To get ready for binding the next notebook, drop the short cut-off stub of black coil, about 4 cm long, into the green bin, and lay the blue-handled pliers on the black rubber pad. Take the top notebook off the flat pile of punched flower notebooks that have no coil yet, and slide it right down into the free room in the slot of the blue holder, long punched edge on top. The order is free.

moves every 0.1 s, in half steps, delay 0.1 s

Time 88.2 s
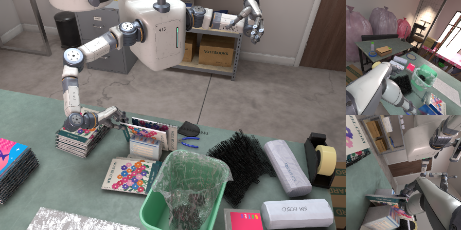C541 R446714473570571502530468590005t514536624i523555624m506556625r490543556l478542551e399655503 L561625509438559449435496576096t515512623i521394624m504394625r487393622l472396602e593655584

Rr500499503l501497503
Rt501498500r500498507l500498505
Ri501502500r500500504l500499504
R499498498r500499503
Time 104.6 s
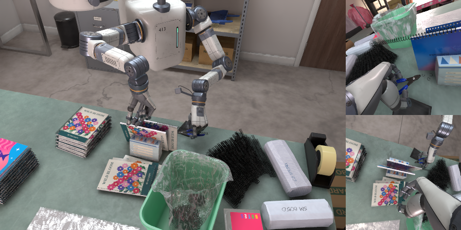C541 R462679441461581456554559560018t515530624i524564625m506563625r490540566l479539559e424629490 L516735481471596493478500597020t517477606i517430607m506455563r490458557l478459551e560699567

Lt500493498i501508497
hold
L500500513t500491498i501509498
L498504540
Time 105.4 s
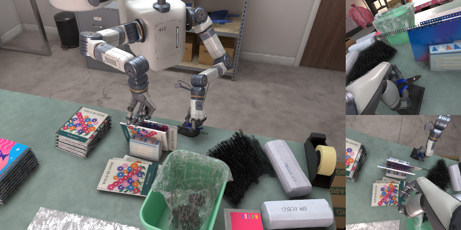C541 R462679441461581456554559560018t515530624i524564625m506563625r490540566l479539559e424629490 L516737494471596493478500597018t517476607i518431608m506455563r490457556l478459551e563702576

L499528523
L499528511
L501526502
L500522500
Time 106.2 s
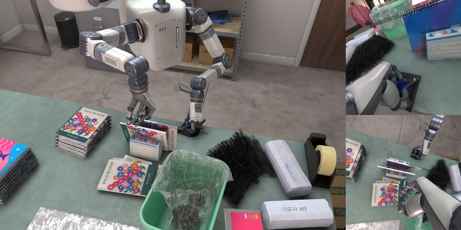C541 R462679441461581456554559560018t515530624i524564625m506563625r490540566l479539559e424629490 L516745499471596493478500597018t517476607i517431608m506455563r490457556l478459551e562704583

hold
Lt500498499i500503499
Lt500501500i500501500
Lt500502500i500498500
Lt499505501i499496500
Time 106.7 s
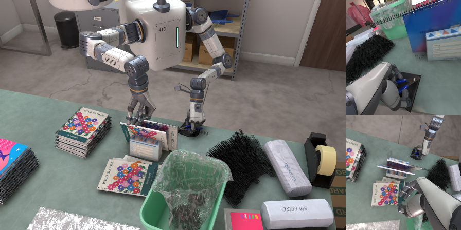C541 R462679441461581456554559560018t515530624i524564625m506563625r490540566l479539559e424629490 L516745499471596493478500597019t517476607i517430608m506455563r490457556l478459551e562704583

Lt498510502i499491500m500501503r500501502l500501501
Lt498510502i499491500m500500506r500503503l500501504
Lt498508501i499493500m500502507r500502506l500501503
Lt500500499i500498500m500500506r500501504l501501506
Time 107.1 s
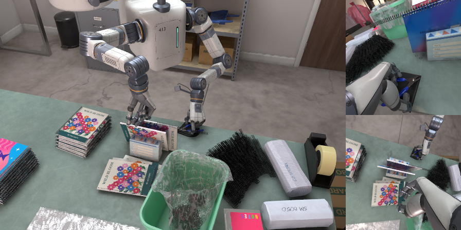C541 R462679441461581456554559560018t515530624i524564625m506563625r490540566l479539559e424629490 L516745499471596493478500597033t515486609i516421609m506456566r490459558l478459552e562704583

Li500502500m500500505r500500503
Lr500500502
Lm500500503r500500502l500500502
Lt500499500r500500502
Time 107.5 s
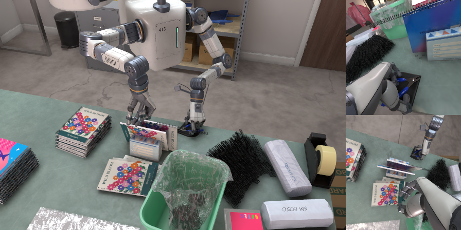C541 R462679441461581456554559560018t515530624i524564625m506563625r490540566l479539559e424629490 L516745499471596493478500597033t515486608i515420609m506456573r490460563l479460558e562704583

L498494499r500500502
L496484499r500500502e503496491
L493468498r500500502e506494486
L494452500e507492483
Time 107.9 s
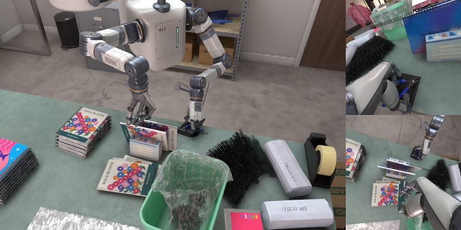C541 R462679441460581456554559560018t515530624i524564625m506563625r490540566l479539559e424629490 L515743498471596493478500597032t515486608i516421609m506457574r490460565l478460559e563704582

L499434502500502500500e513486481
L507420508500506500500e524476482
L517412514500510500500
L522408516500514500500
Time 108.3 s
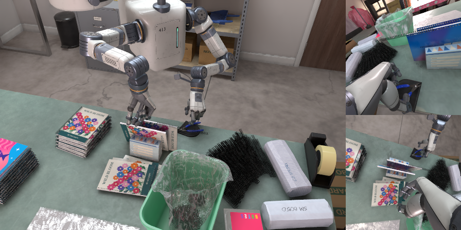C541 R462679441461581456554559560018t515530624i524564625m506563625r490540566l479539559e424629490 L515727500471596494480500598032t515486608i516421609m506457574r490460566l479460559e566701579

L522408518502518499500
L523406520502518499500
L517428516500514500500
L509466508500508500500
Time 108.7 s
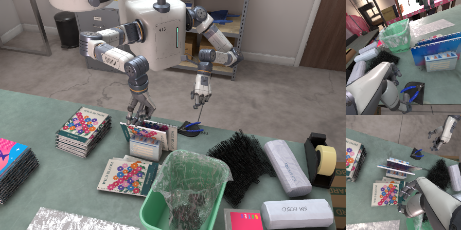C541 R462679441461581456554559560018t515530624i524564625m506563625r490540566l479539559e424629490 L520707504471596497492500600032t515486608i516421609m506457574r490460566l479460559e574692575

hold
hold
hold
hold
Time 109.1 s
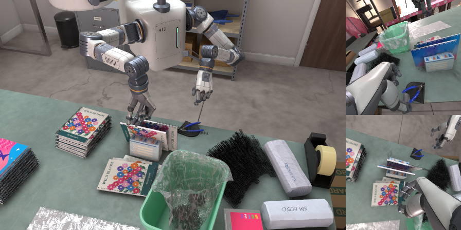C541 R462679441461581456554559560018t515530624i524564625m506563625r490540566l479539559e424629490 L521705504471596498495500600032t515486608i516421609m506457574r490460566l479460559e575690575

hold
hold
hold
hold
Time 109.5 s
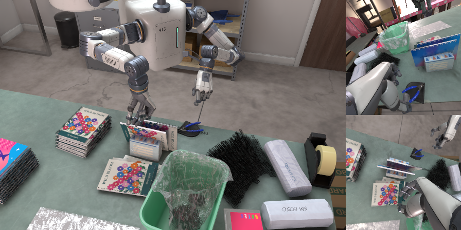C541 R462679441461581456554559560018t515530624i524564625m506563625r490540566l479539559e424629490 L521705504471596498495500600032t515486608i516421609m506457574r490460566l479460559e575690575

hold
hold
hold
hold
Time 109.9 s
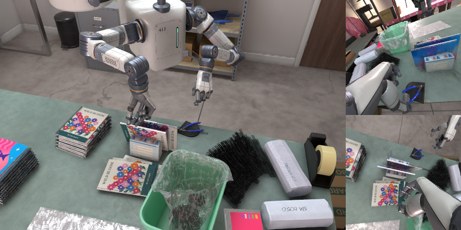C541 R462679441461581456554559560018t515530624i524564625m506563625r490540566l479539559e424629490 L521705504471596498495500600032t515486608i516421609m506457574r490460566l479460559e575690575

done
